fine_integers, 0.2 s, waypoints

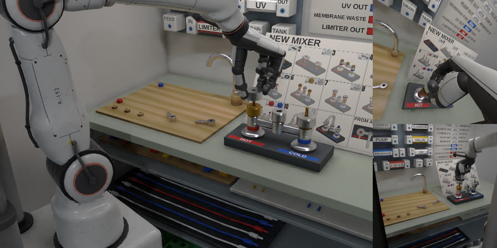R 568 -51 168, 3 1 -100, 98 -17 2, 41, tips 22 34 177, 34 96 178, 9 96 177, -14 61 79, -31 59 72. Base. Camera -274 -738 587, 59 68 -43, 74 -67 -4
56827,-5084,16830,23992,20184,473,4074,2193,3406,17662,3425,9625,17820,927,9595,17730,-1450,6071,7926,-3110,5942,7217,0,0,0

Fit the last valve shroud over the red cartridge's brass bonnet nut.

56792,-5091,15877,23994,20159,498,2619,2427,5425,17210,3209,8289,17489,923,8990,17530,-1443,6081,7902,-3015,5900,7302,-2,1,0
